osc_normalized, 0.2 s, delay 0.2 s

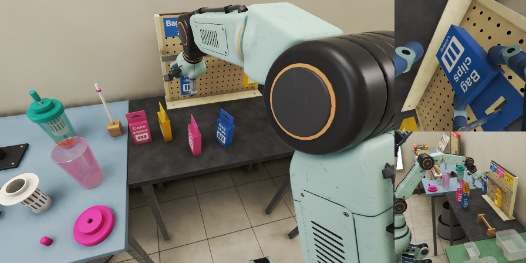R 681 76 157, 55 -1 -84, 84 -3 55, 77, tips 0 -53 147, 37 22 148, -38 22 147. Base. Camera 85 191 517, 67 -16 -72, -24 -97 0

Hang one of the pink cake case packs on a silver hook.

[-0.103, 0.001, 0.021, -0.002, -0.006, 0.000, -0.17, 0.000, 0.000, 0.000, 0.000, 0.000, 0.000, 0.000, 0.000, 0.000, 0.000, 0.000, 0.000]
